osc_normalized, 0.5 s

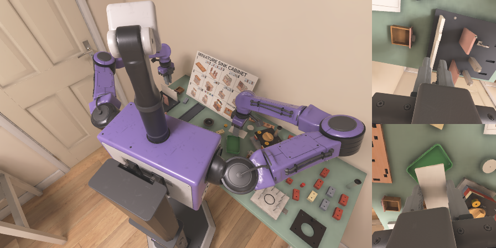R 413 -179 116, 0 -1 -100, 99 -17 0, 42. L 590 336 129, 0 0 -100, -97 26 0, 14. Base. Camera -178 -234 865, 54 32 -78, 46 -89 -5

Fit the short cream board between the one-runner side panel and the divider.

[-0.088, 0.709, 0.018, 0.004, 0.010, -0.052, 0.32, 0.000, 0.000, 0.000, 0.000, 0.000, 0.000, 0.70, 0.000, 0.000, 0.000]
